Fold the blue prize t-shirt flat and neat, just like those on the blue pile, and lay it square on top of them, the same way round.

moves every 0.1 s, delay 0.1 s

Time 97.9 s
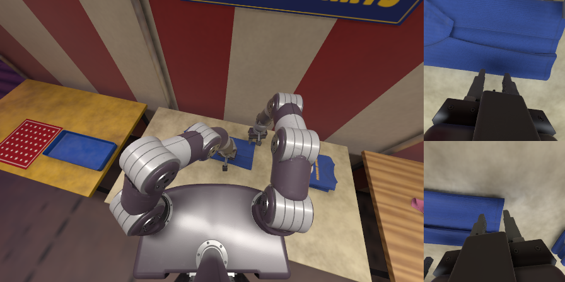C561 R564716369500600500600500499039e558597335 L523712344505597523594503467039e493598303 E500560

R500501502500512500500 L527503492500498499500
R500501502500511500500 L525503492500498499500
R500501501500510500500 L524503493500498499500
R500501501501508500500 L524503493500498499500
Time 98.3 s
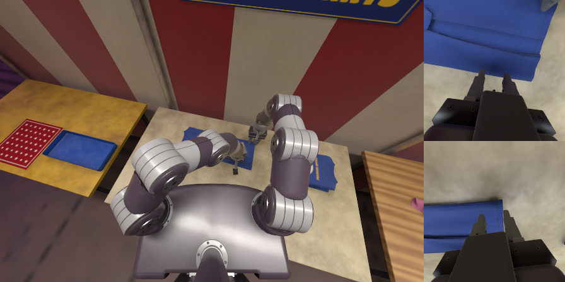C561 R564717370500600499599500483039e559599336 L533713341506597524595502470039e499602300 E500560

R500500501501505500500 L523503493
L521503493500499499500
L520502494500499499500
L519502495
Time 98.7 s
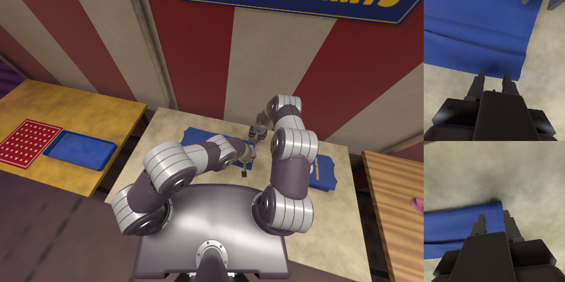C561 R565718371500600500596500473039e559600336 L543715338506597524596501473039e504606298 E500560

L517502496
L516502496500500499500
L514501496
L511501496
